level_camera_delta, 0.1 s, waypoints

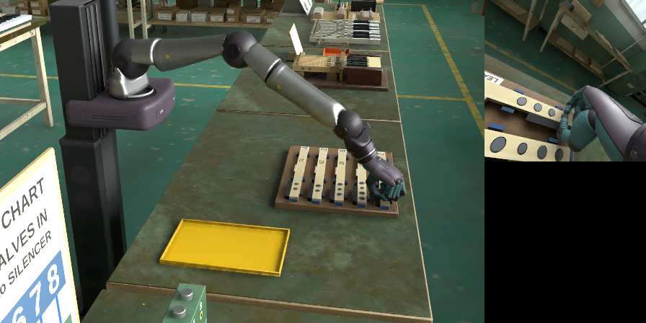R 377 774 1401, 0 100 0, 93 0 -37, 2, tips 18 33 106, 18 58 108, 6 44 65, -10 42 58, -22 41 53. Base. Camera 1621, 0 42 91, 100 0 0

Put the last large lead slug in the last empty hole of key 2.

R500499500500502500498t500501500i501496499m500500501r500501499l500500499 B501500500
